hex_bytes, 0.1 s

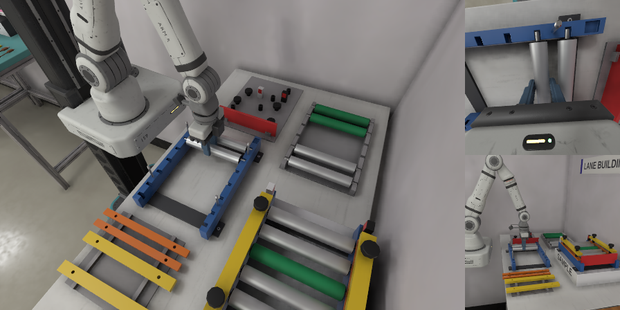R -84 590 511, -1 100 0, 45 0 89, 29. Base. Camera 1501, -2 78 63, 100 3 0

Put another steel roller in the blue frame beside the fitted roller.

7FF800809800800800A54800800800
